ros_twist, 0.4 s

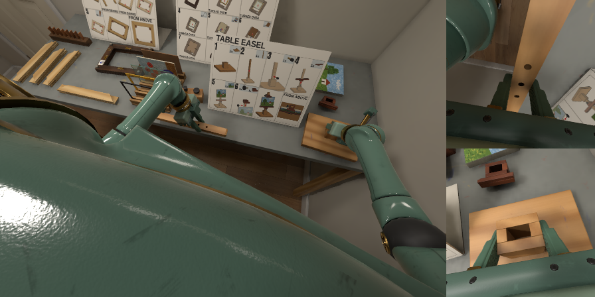R 627 -194 859, 64 11 -76, 16 -99 0, 58. L 359 297 867, 9 -37 -93, 97 23 0, 29. Base. Head 30 66. Camera 81 30 1481, 35 20 -91, 50 -87 0

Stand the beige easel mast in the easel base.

right_twist: {linear: {x: -0.007, y: -0.001, z: 0.007}, angular: {x: 0.00, y: 0.00, z: 0.00}}
right_gripper: {position: 0.048}
left_twist: {linear: {x: 0.000, y: 0.000, z: 0.000}, angular: {x: 0.00, y: 0.00, z: 0.00}}
left_gripper: {position: 0.019}
cmd_vel: {linear: {x: 0.000, y: 0.000}, angular: {z: 0.000}}
head: {pan: 0.00, tilt: 0.00}
